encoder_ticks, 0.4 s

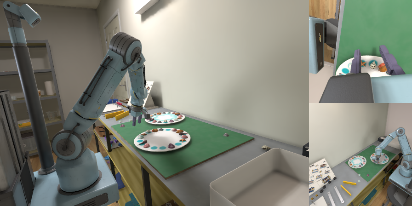R joints 27 34 64 125 -34 46 -82, 393 193 920, -15 24 -96, 87 50 -1, 42. Torso joints 466. Camera 58 -699 1221, 46 86 -20, 87 -49 -9
2351,2437,2777,3474,1662,2574,1116,42,466

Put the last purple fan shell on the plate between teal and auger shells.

2072,2428,2659,3397,1590,2593,1313,42,465
